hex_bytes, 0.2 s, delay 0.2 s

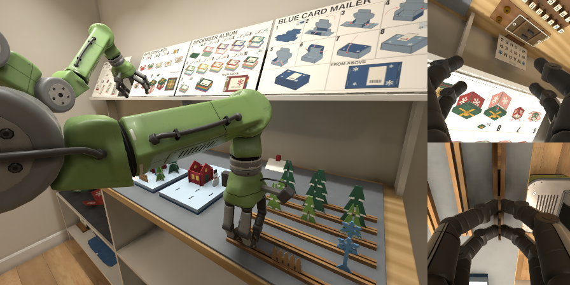R 53 305 348, 0 100 0, -60 0 -80, 0, tips 19 -5 146, 18 7 146, -18 6 145, -18 -6 145. L -358 3 950, 16 77 62, -99 12 11, 85, tips 18 50 147, 18 -51 146, -18 -51 146, -18 51 146. Base. Camera 348, -1 27 96, 100 5 0

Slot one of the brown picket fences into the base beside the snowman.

78C77A70C7FD7EB977FFF8007F480C800800800800800800800800800800800800800800800546800800800800800800800800800800800800800800800
